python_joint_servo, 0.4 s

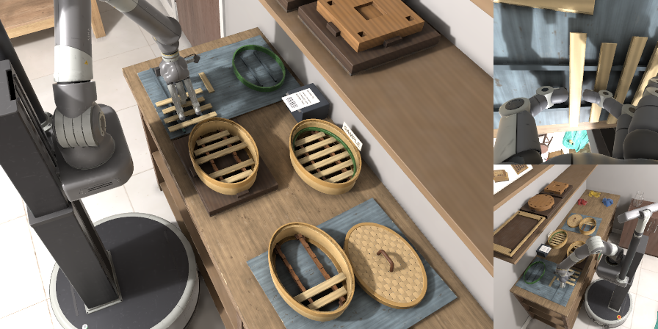R joints -72 38 -32 117 13 42 100, 401 297 842, 1 -12 -99, 6 -99 12, 23, tips 0 -25 158, 30 124 157, 0 22 160, -30 122 159. Torso joints 752. Base. Camera 148 -1014 2134, 23 57 -79, 93 -37 0
arm.servo_j([-1.253, 0.664, -0.566, 2.047, 0.229, 0.739, 1.743])
arm.gripper.move(0.023)
arm.move_thumb(0.000, -0.025, 0.158)
arm.move_index(0.030, 0.124, 0.157)
arm.move_middle(0.000, 0.022, 0.160)
arm.move_ring(-0.030, 0.122, 0.159)
torso.move(0.752)
base.move(0.000, 0.000, 0.000)

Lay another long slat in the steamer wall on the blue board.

arm.servo_j([-1.252, 0.664, -0.564, 2.046, 0.226, 0.739, 1.738])
arm.gripper.move(0.010)
arm.move_thumb(0.000, -0.018, 0.158)
arm.move_index(0.030, 0.124, 0.158)
arm.move_middle(0.000, 0.014, 0.160)
arm.move_ring(-0.030, 0.124, 0.157)
